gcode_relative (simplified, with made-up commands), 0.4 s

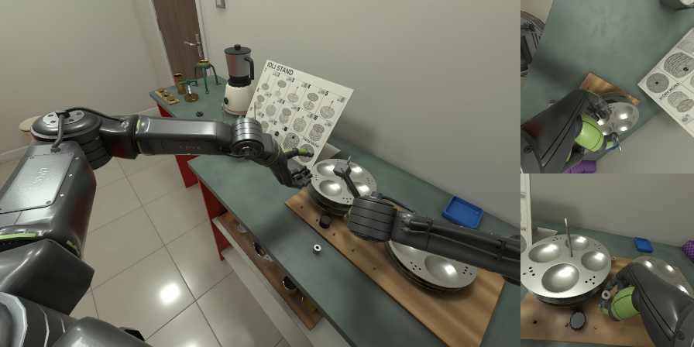R 504 -82 71, 29 28 -91, 70 -72 0, 4, tips 15 34 124, 16 61 125, 7 44 68, -10 40 60, -21 40 55. L 568 66 162, 70 -70 -17, 12 -12 99, 35, tips 15 -22 124, 21 -72 125, 4 -72 125, -12 -72 121, -27 -74 109. Base. Camera 101 29 545, 68 25 -69, 34 -94 0

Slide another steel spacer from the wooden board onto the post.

T1 G91 G1 X23.9 Y5.1 Z78.7 A0.1 B0.0 C-2.2 S0.0
T1 M100 (middle) 0.1 0.1 -3.3
T1 M100 (ring) 0.1 1.0 -2.5
T1 M100 (little) -0.4 1.2 -2.2
T2 G91 G1 X0.0 Y0.0 Z0.0 A0.0 B0.0 C0.0 S35.2
